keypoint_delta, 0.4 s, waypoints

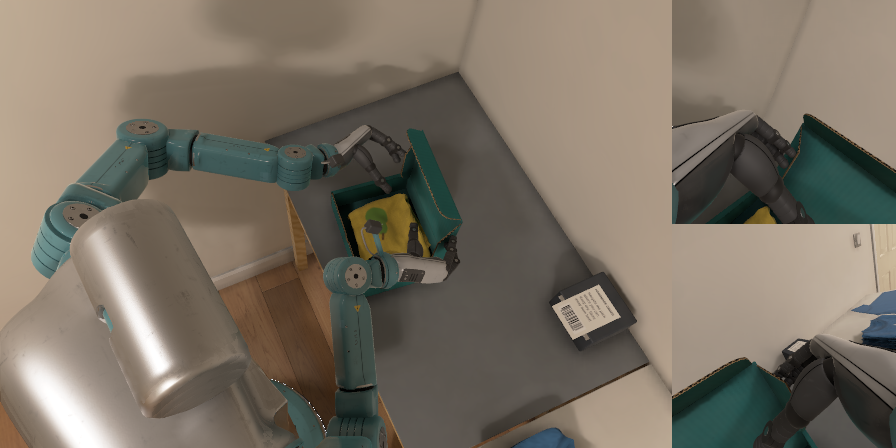R 206 1047 467, 50 42 76, 84 0 -55, 59, tips 8 -19 120, 23 57 127, 4 54 125. L 121 1045 651, 89 42 -19, -21 0 -98, 63, tips 8 22 118, 22 -59 128, 4 -52 126. Base. Camera 1254, 0 90 43, 100 0 0

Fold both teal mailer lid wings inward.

R504499497489502504499502503t500497499i500500500m500499500 L495498513497502500499502489t500500501i500502499m500500500 B500500500
